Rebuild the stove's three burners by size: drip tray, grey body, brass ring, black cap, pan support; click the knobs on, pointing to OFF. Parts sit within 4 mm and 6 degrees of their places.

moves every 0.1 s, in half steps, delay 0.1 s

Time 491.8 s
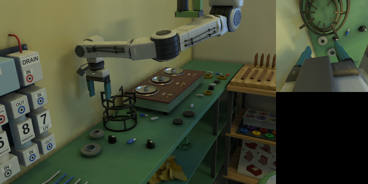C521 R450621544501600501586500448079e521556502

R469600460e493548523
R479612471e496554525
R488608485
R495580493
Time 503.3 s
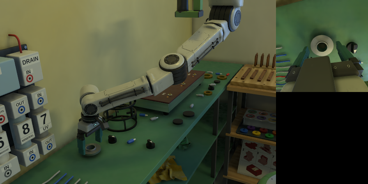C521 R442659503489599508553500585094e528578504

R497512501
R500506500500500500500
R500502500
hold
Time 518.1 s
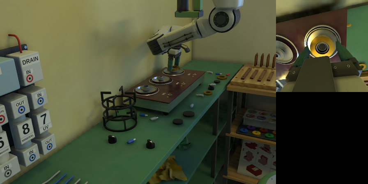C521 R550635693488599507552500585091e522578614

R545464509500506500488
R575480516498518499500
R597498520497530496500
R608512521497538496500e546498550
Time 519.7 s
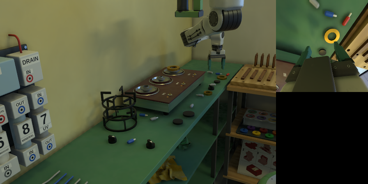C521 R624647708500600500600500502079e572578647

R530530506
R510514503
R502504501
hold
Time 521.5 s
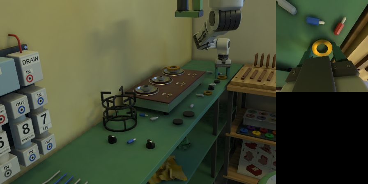C521 R635664710500600500600500497065e587582647

R496466498e478482507
R482444486
R461428471500498500500
R438424455498492499500
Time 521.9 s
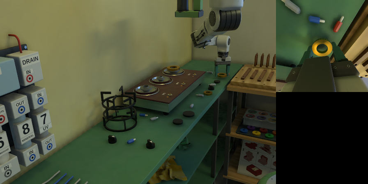C521 R634657709500600500600500497065e582580647

R421428444498488499500
R409438436498484499500e381496460
R405448432500480500500e386496451
R403462431499478502500e395502442
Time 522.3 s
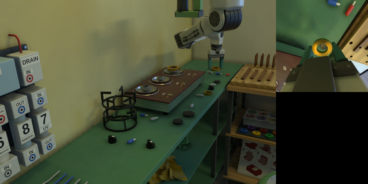C521 R618642698500600501600500505065e557579641

R401474430497476501500e404508433
R401480430498474499500e410512425
R402482428498472499500e414512418
R402486428497470501500e423512414
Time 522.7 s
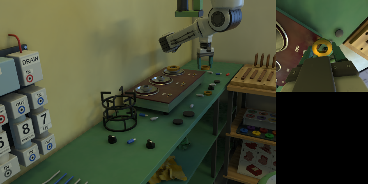C521 R597636683500600501597500522065e536580627

R401486430497468501500e429508410
R403486431500468500500e434506404
R403488431500470500500e440504398
R403488431498470499500e448502395
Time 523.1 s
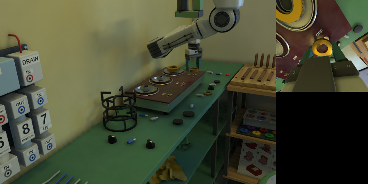C521 R576633668500600501590500544065e520582608

R403486431498468499500e455500394
R404486429499470502500e461498391
R404486429499470502500e462476393
R401488430500472500500e464458394
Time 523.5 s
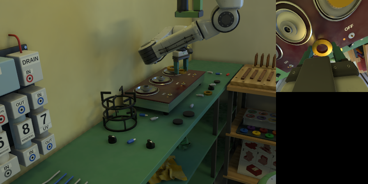C521 R555630653500600501578500563065e510582584

R401488430500474500500e474466393
R401488430500476500500e488480391
R401488430498476499500e499486396
R399494429497478501500e505488402
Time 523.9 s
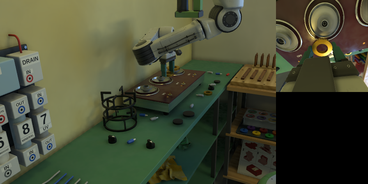C521 R534628638500600501564499577065e504576560

R400500427499482502500e509486406
R408508433500488500500e513488417
R420514441500494500500
R443516458
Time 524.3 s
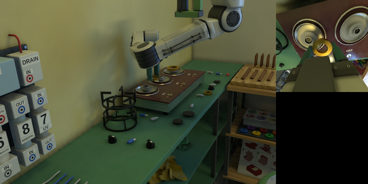C521 R512628623500600500553500585065e506573540

R465512476
R485506490
hold
hold
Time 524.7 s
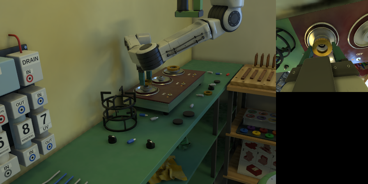C521 R504631616500600500552500585065e508574534

hold
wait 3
R502510501
R502520501
R500524500
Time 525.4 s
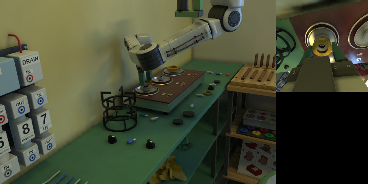C521 R504631616500600500552500585065e508574534

R500520500
R500512500
hold
hold
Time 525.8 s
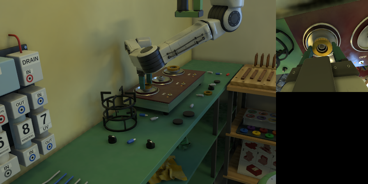C521 R504636616500600500552500585065e509576534

R500500500500500500510
hold
hold
hold
hold
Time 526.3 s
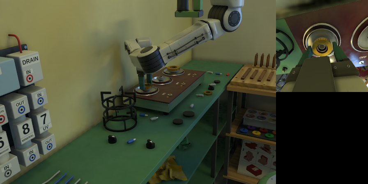C521 R504637616500600500552500585074e509576534

hold
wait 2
R500486500
R504472500
R518464505e490478502
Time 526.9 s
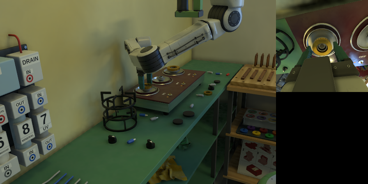C521 R504635616500600500552500585075e509576534

R537466512500498500488e489482508
R566480520501494503500
R594494527501488503500
R607506532503484504500
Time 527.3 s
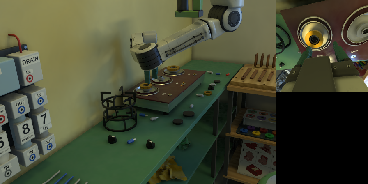C521 R514629619499600501549500587071e507574536

R611512534503482504500
R613514535503478504500e498528571
R611516534502476505500e491510585
R609516533502476505500e493506597
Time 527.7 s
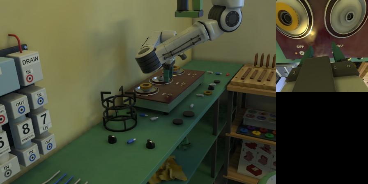C521 R538632627495600502536500593063e507581548

R609516533502476505500e497502613
R612514532502476505500e502492629
R611514534502476505500e512484640
R612518532502478505500e533504638
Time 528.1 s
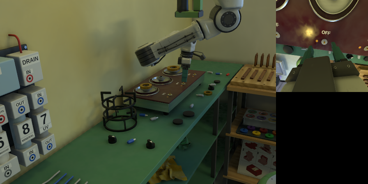C521 R562635634490599502519500598063e507581573

R610522531500480504500e550510635
R607530532501484503500e564520622
R601540531501488503500e572538597
R580554523502492501500e566546560
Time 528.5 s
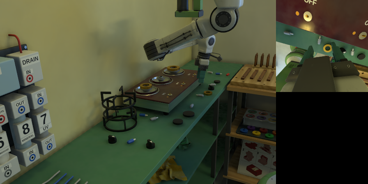C521 R585641641486599500506500600063e517582602

R557562516e549540532
R531554509
R515536505
R505516503
